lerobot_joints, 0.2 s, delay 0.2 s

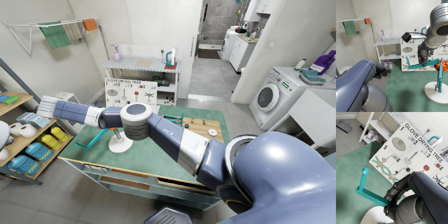R joints -30 88 -81 16 43 -81 78, 661 108 1078, 3 -2 -100, 87 -49 4, 4, tips 16 36 124, 25 55 126, 7 56 125, -10 43 56, -22 42 51. L joints 5 106 108 83 -56 -112 -87, 515 351 1168, 15 -58 -80, -92 21 -32, 96, tips 15 12 123, 21 -106 124, 4 -106 125, -13 -107 122, -28 -104 102. Torso joints 667. Base. Camera 107 -39 1533, 63 -36 -69, -50 -87 0
{"right_j1.pos": -30.0, "right_j2.pos": 88.4, "right_j3.pos": -81.1, "right_j4.pos": 16.2, "right_j5.pos": 42.8, "right_j6.pos": -81.3, "right_j7.pos": 78.1, "right_grip.pos": 4, "right_thumb_x.pos": 15.8, "right_thumb_y.pos": 36.2, "right_thumb_z.pos": 123.9, "right_index_x.pos": 24.7, "right_index_y.pos": 54.9, "right_index_z.pos": 125.7, "right_middle_x.pos": 7.3, "right_middle_y.pos": 56.0, "right_middle_z.pos": 124.8, "right_ring_x.pos": -9.8, "right_ring_y.pos": 42.9, "right_ring_z.pos": 55.8, "right_little_x.pos": -22.0, "right_little_y.pos": 42.0, "right_little_z.pos": 51.1, "left_j1.pos": 5.3, "left_j2.pos": 105.9, "left_j3.pos": 107.8, "left_j4.pos": 83.1, "left_j5.pos": -55.8, "left_j6.pos": -112.3, "left_j7.pos": -86.9, "left_grip.pos": 100, "left_thumb_x.pos": 15.0, "left_thumb_y.pos": 12.0, "left_thumb_z.pos": 123.1, "left_index_x.pos": 21.1, "left_index_y.pos": -105.7, "left_index_z.pos": 124.2, "left_middle_x.pos": 4.0, "left_middle_y.pos": -106.2, "left_middle_z.pos": 125.3, "left_ring_x.pos": -12.5, "left_ring_y.pos": -106.9, "left_ring_z.pos": 121.6, "left_little_x.pos": -28.1, "left_little_y.pos": -104.4, "left_little_z.pos": 102.2, "t1.pos": 666.7, "forward.pos": 0.0, "left.pos": 0.0, "turn_left.pos": 0.0}

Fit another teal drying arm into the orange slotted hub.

{"right_j1.pos": -30.6, "right_j2.pos": 88.3, "right_j3.pos": -81.0, "right_j4.pos": 14.9, "right_j5.pos": 42.9, "right_j6.pos": -80.1, "right_j7.pos": 77.4, "right_grip.pos": 0, "right_thumb_x.pos": 20.0, "right_thumb_y.pos": 60.3, "right_thumb_z.pos": 113.9, "right_index_x.pos": 20.7, "right_index_y.pos": 39.8, "right_index_z.pos": 119.8, "right_middle_x.pos": 5.9, "right_middle_y.pos": 46.0, "right_middle_z.pos": 119.9, "right_ring_x.pos": -9.9, "right_ring_y.pos": 43.1, "right_ring_z.pos": 55.5, "right_little_x.pos": -21.7, "right_little_y.pos": 42.0, "right_little_z.pos": 51.2, "left_j1.pos": 5.3, "left_j2.pos": 105.9, "left_j3.pos": 107.8, "left_j4.pos": 83.1, "left_j5.pos": -55.8, "left_j6.pos": -112.3, "left_j7.pos": -86.8, "left_grip.pos": 100, "left_thumb_x.pos": 15.0, "left_thumb_y.pos": 12.0, "left_thumb_z.pos": 123.1, "left_index_x.pos": 21.1, "left_index_y.pos": -105.7, "left_index_z.pos": 124.2, "left_middle_x.pos": 4.0, "left_middle_y.pos": -106.2, "left_middle_z.pos": 125.3, "left_ring_x.pos": -12.6, "left_ring_y.pos": -106.9, "left_ring_z.pos": 121.6, "left_little_x.pos": -28.2, "left_little_y.pos": -104.4, "left_little_z.pos": 102.2, "t1.pos": 666.7, "forward.pos": 0.1, "left.pos": 0.0, "turn_left.pos": 0.0}
